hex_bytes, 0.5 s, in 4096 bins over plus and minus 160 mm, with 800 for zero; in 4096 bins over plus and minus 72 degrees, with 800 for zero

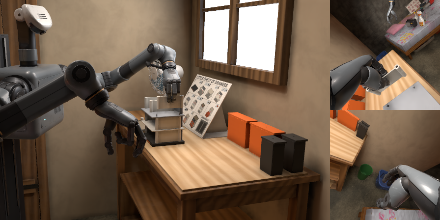R -107 302 899, 0 100 0, 100 0 -8, 50, tips 17 14 124, 27 80 125, 6 80 125, -13 40 67. L 23 283 1542, 2 100 -8, -27 8 96, 0, tips 16 -41 124, 24 -55 125, 6 -55 124, -13 -42 57. Base. Camera 1262, 0 21 98, 100 -1 0

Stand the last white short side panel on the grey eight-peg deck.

8008008008008008007BB8008008008008008008008008008008008007F59378D6800800800FFF800800800800800800800800800800800800800800800
